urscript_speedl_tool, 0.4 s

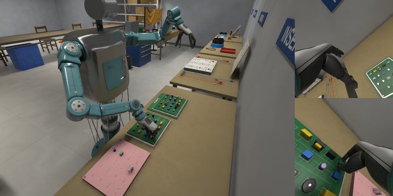R 32 659 619, 4 100 -5, 86 -6 -50, 1, tips 15 35 124, 16 57 126, 7 45 63. L 261 233 1069, 0 100 0, -88 0 48, 96, tips 15 12 123, 21 -106 124, 4 -106 125. Base. Camera 682, 1 53 85, 100 -1 0

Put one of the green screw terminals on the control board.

speedl(in_tool([0.001, -0.001, -0.001, 0.00, 0.00, 0.00]), a=5) # right
rq_move(239) # right
set_thumb([-0.002, -0.015, 0.003]) # right
set_index([-0.002, 0.020, 0.003]) # right
set_middle([0.000, 0.000, 0.000]) # right
speedl(in_tool([0.000, 0.000, 0.000, 0.00, 0.00, 0.00]), a=5) # left
rq_move(0) # left
set_thumb([0.000, 0.000, 0.000]) # left
set_index([0.000, 0.000, 0.000]) # left
set_middle([0.000, 0.000, 0.000]) # left
set_base([0.000, 0.000, 0.000])
